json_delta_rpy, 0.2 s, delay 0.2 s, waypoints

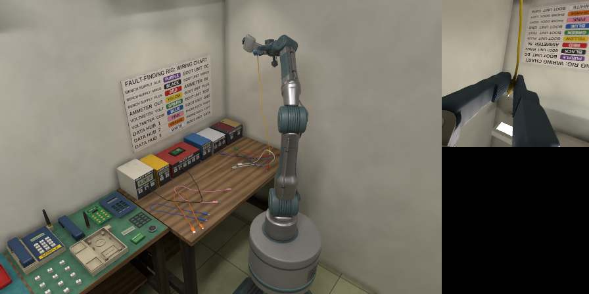R 443 -352 694, 88 -37 -31, 42 90 12, 10. Base. Camera -455 1008 1087, 56 -66 -51, -77 -64 -1

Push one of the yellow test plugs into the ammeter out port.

{"arm": {"position": {"x": -0.4, "y": -0.1, "z": -0.4}, "grip": 0.09}, "base": {"forward": 0.4, "left": -0.2, "turn_left": 0.0}}
